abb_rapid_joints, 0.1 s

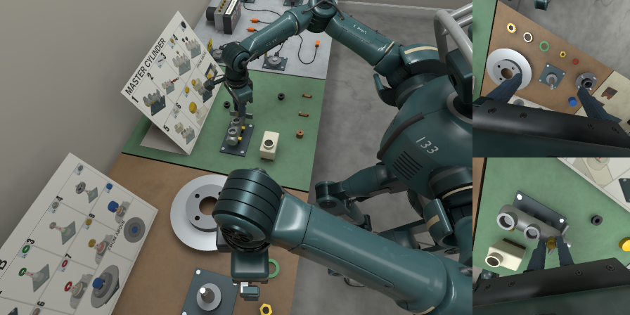R joints 112 35 -111 78 -71 87 11, 542 -222 900, 0 0 -100, 46 -89 0, 23. L joints 139 34 -124 60 -54 107 -160, 507 305 1110, 0 0 -100, 0 100 0, 110. Torso joints 252. Base. Camera 500 429 1593, 6 -55 -83, -100 -2 -6
T_ROB_R: MoveAbsJ [112.2,35.4,-111.1,78.1,-71.0,86.6,11.4], vmax, fine, tool0;
T_ROB_R: g_MoveTo 22.6;
T_ROB_L: MoveAbsJ [138.8,33.6,-124.2,60.5,-54.4,106.7,-160.1], vmax, fine, tool0;
T_ROB_L: g_MoveTo 110.0;
Set_torso [252.1];
Set_base [0.0,0.0,0.0];

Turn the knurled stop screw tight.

T_ROB_R: MoveAbsJ [110.4,36.1,-108.0,77.9,-72.7,88.2,-15.4], vmax, fine, tool0;
